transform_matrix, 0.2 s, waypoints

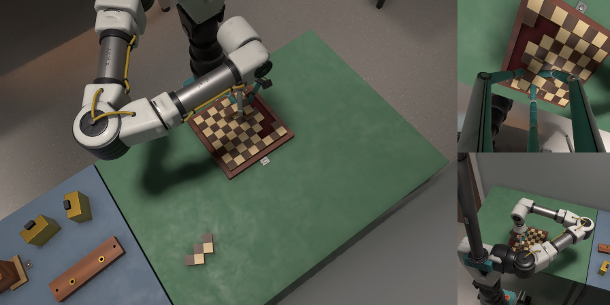R 342 -87 60, -2 -1 -100, -10 -99 1, 31, tips 0 -29 200, 16 9 200, -17 8 201. Base. Camera 796 -373 961, -35 17 -92, 57 82 -7
matrix: 0.995 -0.101 -0.015 0.342 -0.101 -0.995 -0.009 -0.087 -0.014 0.010 -1.000 0.060; gripper: 0.031; thumb: 0.000 -0.029 0.200; index: 0.016 0.009 0.200; middle: -0.017 0.008 0.201
base: 0.000 0.000 0.000

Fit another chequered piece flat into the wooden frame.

matrix: 1.000 -0.011 -0.010 0.345 -0.011 -1.000 0.002 -0.045 -0.010 -0.002 -1.000 0.057; gripper: 0.017; thumb: 0.000 -0.021 0.198; index: -0.006 0.003 0.192; middle: 0.005 0.001 0.193
